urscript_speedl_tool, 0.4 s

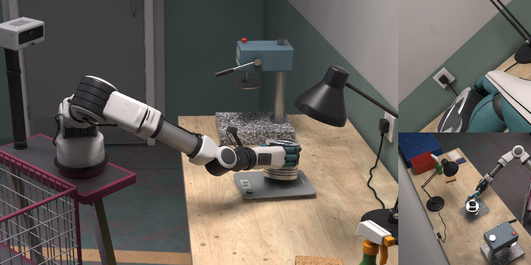R 244 775 1800, 34 22 91, 94 -2 -35, 84, tips 12 0 126, 19 105 123, 1 94 126, -14 99 122. Camera 894, 0 37 93, 100 -1 0

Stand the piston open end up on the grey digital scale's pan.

speedl(in_tool([-0.024, -0.001, -0.012, 0.00, 0.00, 0.00]), a=5)
rq_move(72)
set_thumb([0.000, 0.000, 0.000])
set_index([0.000, 0.000, 0.000])
set_middle([0.000, 0.000, 0.000])
set_ring([0.000, 0.000, 0.000])
